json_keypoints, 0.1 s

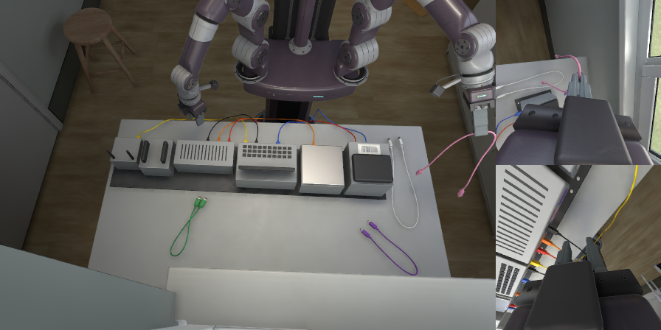R 283 -373 117, 1 0 -100, -72 -70 0, 30. L 460 413 387, 62 34 -71, 79 -29 54, 3. Base. Camera 914 -140 1139, -41 -4 -91, -5 100 -2
{"right": {"points": [281.8, -372.6, 237.0, 300.7, -355.2, 117.1, 264.5, -390.3, 116.9]}, "left": {"points": [385.7, 371.7, 471.9, 468.6, 409.5, 393.0, 450.7, 416.2, 380.7]}, "base": [0.0, 0.0, 0.000]}

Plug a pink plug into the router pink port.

{"right": {"points": [281.8, -372.6, 237.0, 300.8, -355.2, 117.1, 264.6, -390.3, 116.9]}, "left": {"points": [385.6, 371.7, 472.1, 467.5, 409.8, 392.5, 451.5, 415.8, 381.5]}}
